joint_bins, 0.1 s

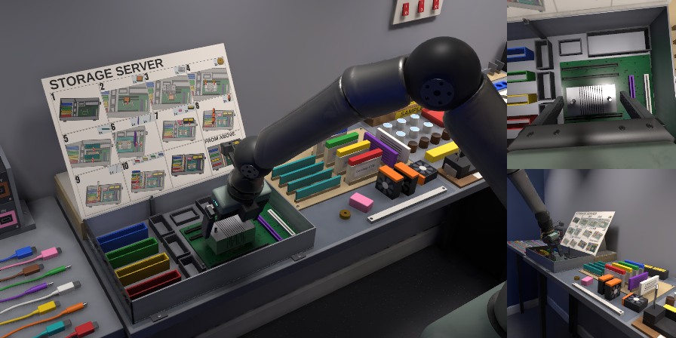R joints -49 38 -14 100 -7 27 44, 537 328 60, 34 0 -94, 0 -100 0, 106. Torso joints 533. Camera -227 790 825, 68 -46 -57, -53 -85 4

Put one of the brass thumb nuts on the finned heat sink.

133 121 132 130 126 134 117 240 128
